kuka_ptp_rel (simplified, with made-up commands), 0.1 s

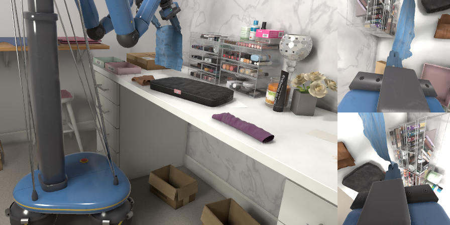R joints -26 17 123 -15 -109 -73, 540 -54 1036, 55 0 -84, 84 -1 55, 2. L joints 6 13 126 30 -106 -87, 542 155 1035, 49 -43 -76, -84 1 -54, 2. Torso joints 672. Base. Camera -372 -1405 1126, 52 79 -32, 84 -53 6

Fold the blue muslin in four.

R: GRIP(3.5)
L: GRIP(3.4)
